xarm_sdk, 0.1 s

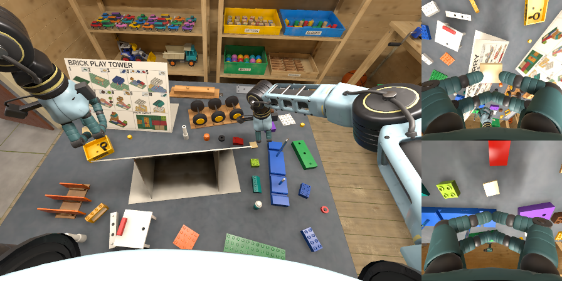R 557 -178 880, 0 -27 -96, 100 -1 0, 0, tips 19 -7 109, 19 8 109, -19 6 110, -19 -6 110. L 360 291 1132, 8 -6 -100, 89 46 4, 20, tips 19 17 108, 19 -19 108, -19 -6 108, -19 6 108. Base. Head 4 56. Camera 125 7 1467, 55 4 -83, 7 -100 0
right.set_servo_cartesian([556.7, -178.0, 880.2, 180.0, 15.6, 89.7])
right.set_gripper_position(0)
right.move_thumb(18.6, -6.5, 109.0)
right.move_index(18.6, 7.6, 109.1)
right.move_middle(-18.6, 6.2, 110.4)
right.move_ring(-18.6, -6.2, 110.3)
left.set_servo_cartesian([360.1, 290.8, 1132.1, 177.5, 4.9, 117.0])
left.set_gripper_position(153)
left.move_thumb(18.6, 17.0, 108.5)
left.move_index(18.6, -19.3, 108.2)
left.move_middle(-18.6, -6.2, 108.3)
left.move_ring(-18.6, 5.8, 108.4)
base.move(0.0, 0.0, 0.0)
head.move(4.1, 56.0)

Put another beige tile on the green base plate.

right.set_servo_cartesian([559.1, -175.2, 855.8, 179.8, 8.7, 93.0])
right.set_gripper_position(184)
right.move_thumb(18.6, -21.8, 111.1)
right.move_index(18.6, 23.3, 111.2)
right.move_middle(-18.6, 23.4, 111.4)
right.move_ring(-18.6, -23.4, 111.3)
left.set_servo_cartesian([360.0, 290.8, 1132.1, 177.4, 4.9, 117.0])
left.set_gripper_position(41)
left.move_thumb(18.6, 14.9, 107.3)
left.move_index(18.6, -15.3, 106.2)
left.move_middle(-18.6, -3.2, 106.2)
left.move_ring(-18.6, 2.9, 106.4)
base.move(-0.1, 0.0, 0.0)
